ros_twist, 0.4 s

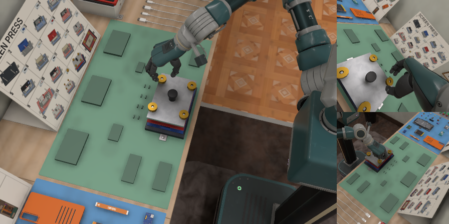R 513 -141 122, -2 -1 -100, 92 40 -2, 38, tips 15 20 124, 23 74 126, 6 73 126, -10 40 66, -21 39 59. Base. Camera 351 498 1051, 11 -48 -87, -97 -26 2

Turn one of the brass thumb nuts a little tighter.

twist: {linear: {x: 0.022, y: -0.021, z: -0.054}, angular: {x: 0.00, y: 0.00, z: 0.19}}
gripper: {position: 0.038}
thumb: {thumb_x: 0.000, thumb_y: 0.000, thumb_z: 0.000}
index: {index_x: 0.000, index_y: 0.000, index_z: 0.000}
middle: {middle_x: 0.000, middle_y: 0.000, middle_z: 0.000}
ring: {ring_x: 0.000, ring_y: 0.000, ring_z: 0.000}
little: {little_x: 0.000, little_y: 0.000, little_z: 0.000}
cmd_vel: {linear: {x: 0.000, y: 0.000}, angular: {z: 0.000}}
